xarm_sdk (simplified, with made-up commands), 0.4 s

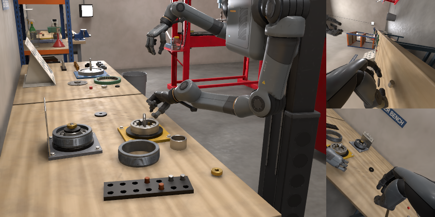R 356 -468 267, 0 -1 -100, 95 33 0, 17, tips 17 30 124, 25 63 125, 6 63 125, -13 40 67. L 420 -208 37, 71 -4 -70, -16 96 -22, 18, tips 17 -22 108, 26 -69 109, 6 -44 75, -13 -40 66. Camera 574 1158 492, -15 -94 -30, -99 15 0
right.set_servo_cartesian([356.2, -467.6, 266.6, -180.0, 0.4, 109.0])
right.set_gripper_position(147)
right.move_thumb(16.8, 29.9, 123.6)
right.move_index(25.0, 63.5, 124.8)
right.move_middle(5.6, 62.6, 125.0)
right.move_ring(-13.1, 40.4, 66.8)
left.set_servo_cartesian([419.6, -207.9, 36.5, -162.7, 42.4, -158.5])
left.set_gripper_position(156)
left.move_thumb(17.4, -22.5, 107.6)
left.move_index(26.0, -69.4, 109.2)
left.move_middle(5.6, -43.8, 74.7)
left.move_ring(-13.1, -40.3, 66.5)

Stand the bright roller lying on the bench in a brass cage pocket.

right.set_servo_cartesian([356.5, -467.2, 266.7, -180.0, 0.4, 109.0])
right.move_thumb(17.5, 30.2, 123.6)
right.move_index(24.7, 63.1, 124.8)
right.move_ring(-13.3, 40.4, 66.9)
left.set_servo_cartesian([418.3, -208.1, 18.4, -162.7, 42.5, -158.3])
left.set_gripper_position(122)
left.move_thumb(16.4, -24.2, 107.6)
left.move_index(25.9, -65.9, 108.7)
left.move_middle(5.6, -43.8, 74.9)
left.move_ring(-13.1, -40.3, 67.5)
